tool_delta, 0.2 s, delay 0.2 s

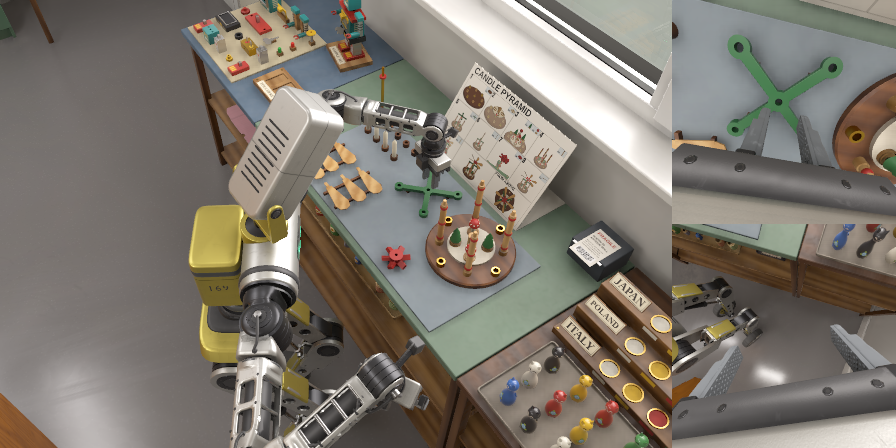R 70 1218 548, 16 94 30, 87 0 -49, 110. L 221 1424 1292, 2 100 0, 49 0 -87, 34. Base. Camera 1508, -3 78 62, 100 4 0

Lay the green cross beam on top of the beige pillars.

R500500500 L504492524500499497500 B500500500
